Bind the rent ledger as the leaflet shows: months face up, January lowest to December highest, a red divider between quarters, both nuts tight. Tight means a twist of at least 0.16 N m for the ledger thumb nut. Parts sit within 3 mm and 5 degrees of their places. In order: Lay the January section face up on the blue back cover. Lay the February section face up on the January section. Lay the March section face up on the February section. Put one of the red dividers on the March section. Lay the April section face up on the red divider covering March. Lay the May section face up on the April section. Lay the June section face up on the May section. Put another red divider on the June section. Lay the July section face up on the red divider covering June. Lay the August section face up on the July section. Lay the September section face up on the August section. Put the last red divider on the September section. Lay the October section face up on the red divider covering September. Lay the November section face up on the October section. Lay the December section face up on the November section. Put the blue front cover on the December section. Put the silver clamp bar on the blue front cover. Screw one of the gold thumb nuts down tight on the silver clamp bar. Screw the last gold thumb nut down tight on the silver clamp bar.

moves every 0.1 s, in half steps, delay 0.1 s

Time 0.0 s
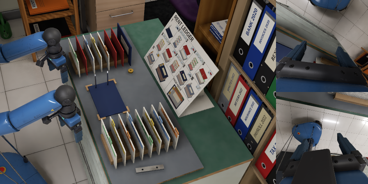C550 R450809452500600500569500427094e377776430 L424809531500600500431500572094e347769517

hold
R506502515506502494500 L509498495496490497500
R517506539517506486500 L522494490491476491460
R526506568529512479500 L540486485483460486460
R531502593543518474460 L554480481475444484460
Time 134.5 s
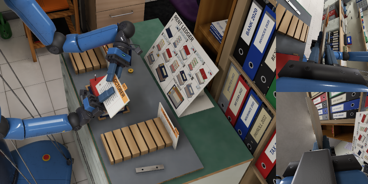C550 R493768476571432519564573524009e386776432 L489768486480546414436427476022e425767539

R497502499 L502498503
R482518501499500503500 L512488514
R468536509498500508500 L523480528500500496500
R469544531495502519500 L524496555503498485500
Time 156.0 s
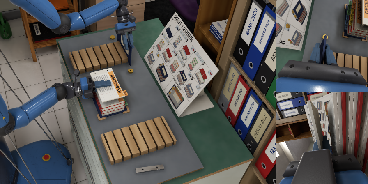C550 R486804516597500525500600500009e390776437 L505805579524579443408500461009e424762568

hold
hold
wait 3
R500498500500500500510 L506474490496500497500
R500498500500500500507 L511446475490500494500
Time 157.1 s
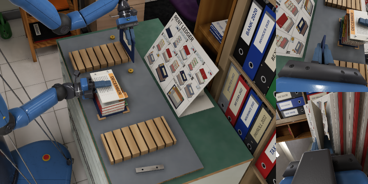C550 R486804515597500525500600500016e390776437 L509785568528569434408500461009e426762566

R501496497 L523400443482502492500
R504494491 L522404442483502494500
R514496464 L514414430481502499500
R526498435 L501430419481502506500
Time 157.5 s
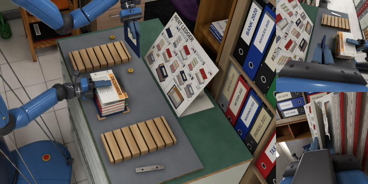C550 R487803514597500525500600500022e389776435 L514766557530560426408499461009e430760564

R535500416 L481462405481502520500
R538498412 L464492394484504529500
R535498416 L456506392485506534500
R527496425500500500506 L455506395486506536500
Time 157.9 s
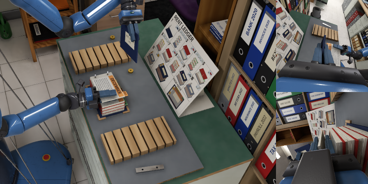C550 R495803496597500525500600500022e383776429 L509760535519554418409479465009e429763557

R496486447 L456506396486506536500
R466474471502500495500 L456508396486506536500
R455472493503498480500 L458506395485506534500
R459472509505494468500 L458504397486506533500
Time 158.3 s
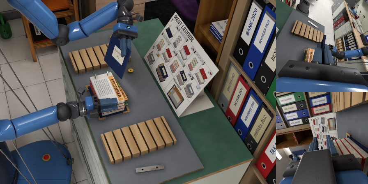C550 R492800486597497525503600501028e377775423 L499761512502548412417452472009e426766548

R462474519507490464500 L466504414489506529500
R466476521506490462500 L474504437489504522500
R467478523506490462500 L487502468493502513500
R464480522506490462500 L496500493
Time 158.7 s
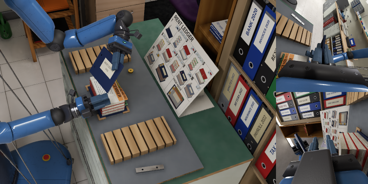C550 R484794490590470531530595506028e379775425 L492762495490539409427435480009e423767543

R463478521506490462500
R463478521505490463500
R463480521505490463500
R465480520506490462500
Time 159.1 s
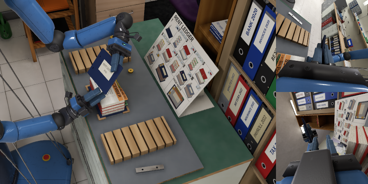C550 R476790495576445535554583513028e385776430 L492762495490539408428434480009e423767543

R475470521506490465500
R490458526506492469500
R516444532504496482500
R540436535
